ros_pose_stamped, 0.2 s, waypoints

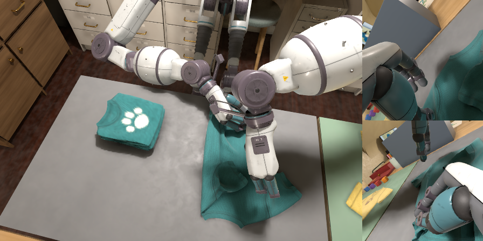R 639 144 33, 1 92 -38, 100 0 3, 0, tips 22 53 153, 30 65 155, 5 61 155. L 847 172 95, 3 42 -91, -98 -16 -11, 44, tips 21 -26 153, 30 -90 155, 5 -90 155. Base. Camera 1061 -14 694, -49 -10 -87, -19 98 0
right_pose: {position: {x: 0.6390, y: 0.1445, z: 0.0333}, orientation: {x: -0.582, y: -0.595, z: -0.402, w: 0.382}}
right_gripper: {position: 0.0000}
right_thumb: {thumb_x: 0.0222, thumb_y: 0.0533, thumb_z: 0.1530}
right_index: {index_x: 0.0303, index_y: 0.0652, index_z: 0.1552}
right_middle: {middle_x: 0.0051, middle_y: 0.0610, middle_z: 0.1548}
left_pose: {position: {x: 0.8469, y: 0.1724, z: 0.0949}, orientation: {x: -0.752, y: 0.624, z: 0.122, w: 0.175}}
left_gripper: {position: 0.0439}
left_thumb: {thumb_x: 0.0205, thumb_y: -0.0257, thumb_z: 0.1530}
left_index: {index_x: 0.0305, index_y: -0.0903, index_z: 0.1550}
left_middle: {middle_x: 0.0053, middle_y: -0.0897, middle_z: 0.1546}
base: {forward: 0.0000, left: 0.0000, turn_left: 0.000}

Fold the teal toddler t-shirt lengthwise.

right_pose: {position: {x: 0.6387, y: 0.1449, z: 0.0335}, orientation: {x: -0.582, y: -0.595, z: -0.402, w: 0.382}}
right_thumb: {thumb_x: 0.0227, thumb_y: 0.0676, thumb_z: 0.1479}
right_index: {index_x: 0.0291, index_y: 0.0529, index_z: 0.1503}
right_middle: {middle_x: 0.0060, middle_y: 0.0554, middle_z: 0.1519}
left_pose: {position: {x: 0.8449, y: 0.2022, z: 0.0930}, orientation: {x: -0.775, y: 0.614, z: 0.083, w: 0.124}}
left_gripper: {position: 0.0442}
left_thumb: {thumb_x: 0.0217, thumb_y: -0.0257, thumb_z: 0.1531}
left_index: {index_x: 0.0308, index_y: -0.0902, index_z: 0.1550}
left_middle: {middle_x: 0.0054, middle_y: -0.0898, middle_z: 0.1546}
base: {forward: 0.0000, left: 0.0001, turn_left: 0.000}
